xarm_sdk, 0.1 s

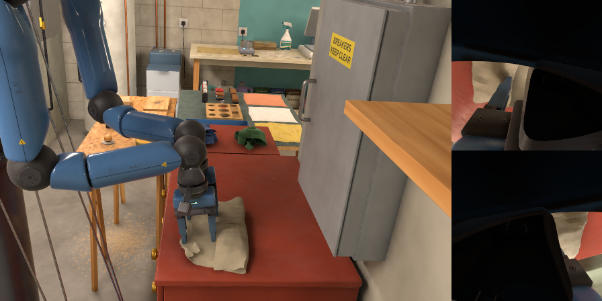R 429 -151 938, 13 0 -99, 99 0 13, 59. L 437 -47 940, 17 0 -99, -99 0 -17, 62. Base. Camera 417 -979 1530, 7 91 -40, 100 -5 6
right.set_servo_cartesian([428.6, -150.7, 938.4, 172.6, 0.2, 89.9])
right.set_gripper_position(536)
left.set_servo_cartesian([436.6, -46.6, 940.3, -170.3, -0.1, -89.8])
left.set_gripper_position(559)
base.move(0.0, 0.0, 0.0)

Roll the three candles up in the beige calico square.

right.set_servo_cartesian([427.8, -151.3, 935.2, 172.5, 0.3, 89.9])
right.set_gripper_position(541)
left.set_servo_cartesian([431.8, -46.0, 936.0, -170.3, -0.1, -90.3])
left.set_gripper_position(613)
base.move(-0.1, 0.0, 0.0)
